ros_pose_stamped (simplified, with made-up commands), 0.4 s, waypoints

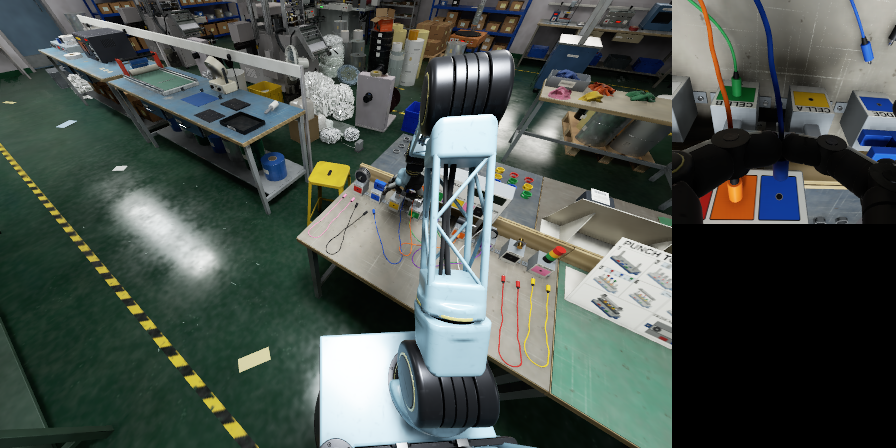R 797 -166 184, 24 -11 -96, 56 83 5, 0, tips 0 -14 158, 30 94 176, 0 8 160, -30 95 176. Base. Camera 18 200 902, 65 -3 -76, -5 -100 0
pose: {position: {x: 0.7966, y: -0.1658, z: 0.1839}, orientation: {x: 0.294, y: 0.946, z: -0.015, w: 0.134}}
gripper: {position: 0.0000}
thumb: {thumb_x: 0.0000, thumb_y: -0.0136, thumb_z: 0.1578}
index: {index_x: 0.0303, index_y: 0.0945, index_z: 0.1760}
middle: {middle_x: 0.0000, middle_y: 0.0077, middle_z: 0.1602}
ring: {ring_x: -0.0303, ring_y: 0.0947, ring_z: 0.1765}
base: {forward: 0.0000, left: 0.0000, turn_left: 0.000}

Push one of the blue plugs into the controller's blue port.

pose: {position: {x: 0.8043, y: -0.1726, z: 0.1826}, orientation: {x: 0.293, y: 0.946, z: -0.015, w: 0.138}}
thumb: {thumb_x: 0.0000, thumb_y: -0.0106, thumb_z: 0.1568}
index: {index_x: 0.0303, index_y: 0.0985, index_z: 0.1750}
middle: {middle_x: 0.0000, middle_y: 0.0027, middle_z: 0.1582}
ring: {ring_x: -0.0303, ring_y: 0.0976, ring_z: 0.1745}
base: {forward: 0.0001, left: 0.0000, turn_left: 0.000}
